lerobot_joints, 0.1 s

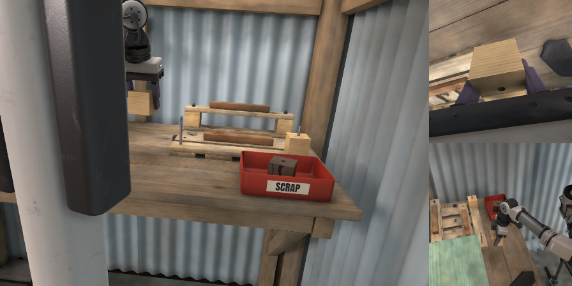R joints -86 101 76 131 -93 -84 123, 635 119 956, 30 4 -95, -16 99 -1, 57. Torso joints 580. Base. Camera -11 -298 1091, 91 30 -30, 33 -94 7
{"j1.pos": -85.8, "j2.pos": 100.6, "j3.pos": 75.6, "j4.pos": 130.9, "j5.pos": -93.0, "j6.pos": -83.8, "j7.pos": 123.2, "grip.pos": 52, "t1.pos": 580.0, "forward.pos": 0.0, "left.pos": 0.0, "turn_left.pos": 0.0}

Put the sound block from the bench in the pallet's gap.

{"j1.pos": -76.2, "j2.pos": 103.5, "j3.pos": 77.3, "j4.pos": 128.5, "j5.pos": -92.4, "j6.pos": -84.1, "j7.pos": 112.6, "grip.pos": 44, "t1.pos": 579.6, "forward.pos": 0.0, "left.pos": 0.1, "turn_left.pos": 0.0}
